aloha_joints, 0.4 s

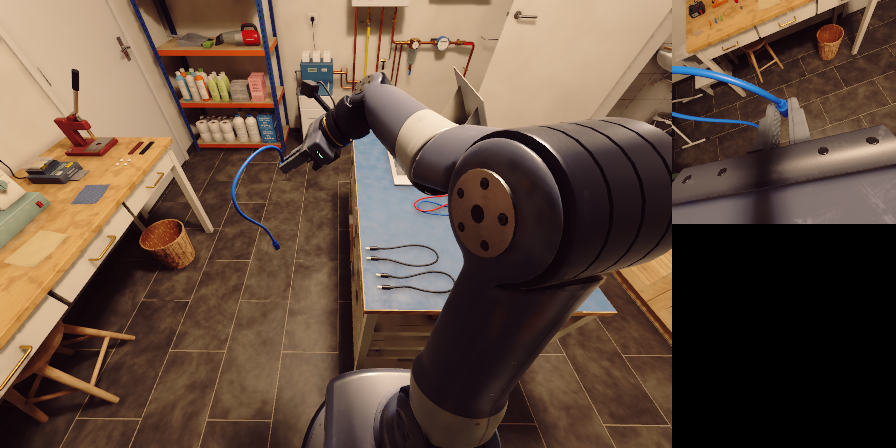R joints -13 19 78 51 71 96, 491 264 368, 9 77 -63, 99 -10 2, 12. Torso joints 517. Base. Camera 22 152 692, 67 1 -74, 2 -100 0
[-0.225, 0.326, 1.356, 0.887, 1.233, 1.675, 0.11, 0.517, 0.000, 0.000, 0.000]

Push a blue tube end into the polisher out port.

[-0.225, 0.327, 1.355, 0.888, 1.234, 1.677, 0.00, 0.517, -0.031, 0.074, -0.058]
